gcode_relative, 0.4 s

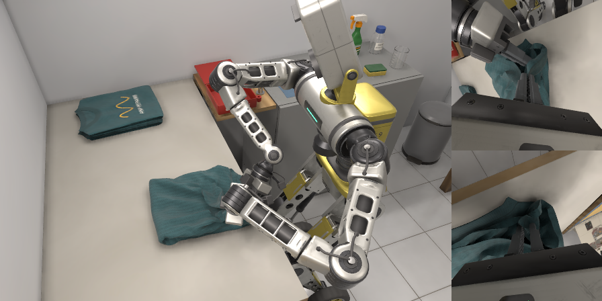R 361 84 816, 61 33 -72, -15 94 31, 13. L 388 128 883, -15 -52 -84, 36 77 -53, 3. Base. Camera 585 779 1748, -18 -71 -68, -97 25 -1

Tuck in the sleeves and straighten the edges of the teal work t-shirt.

T1 G91 G1 X-2.6 Y-0.6 Z3.2 A-0.1 B0.0 C0.0 S20.2
T2 G91 G1 X0.0 Y0.0 Z0.0 A0.0 B0.0 C0.0 S5.8
